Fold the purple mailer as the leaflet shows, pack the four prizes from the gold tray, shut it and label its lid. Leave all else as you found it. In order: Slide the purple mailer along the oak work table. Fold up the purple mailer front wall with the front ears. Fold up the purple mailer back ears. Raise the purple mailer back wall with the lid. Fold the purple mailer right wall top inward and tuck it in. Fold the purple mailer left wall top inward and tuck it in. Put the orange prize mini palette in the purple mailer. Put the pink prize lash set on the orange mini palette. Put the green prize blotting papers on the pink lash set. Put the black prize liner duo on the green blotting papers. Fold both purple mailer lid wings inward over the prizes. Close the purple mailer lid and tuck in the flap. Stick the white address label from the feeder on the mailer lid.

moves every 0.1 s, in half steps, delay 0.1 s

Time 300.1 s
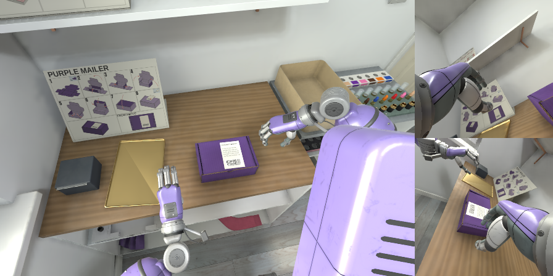C555 R558646348500600500401500517042t515518624i521575625m505576625r488575622e635627306 L472650319481541589508591460041t515482625i521425625m504425626r487424622e429652213

hold
hold
hold
hold
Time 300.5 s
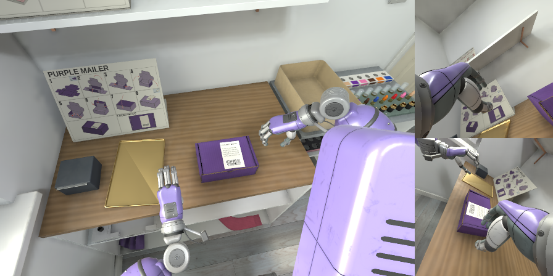C555 R558646348500600500401500517042t515518624i521575625m505576625r488575622e635627306 L472650319481541589508591460041t515482625i521425625m504425626r487424622e429652213

done
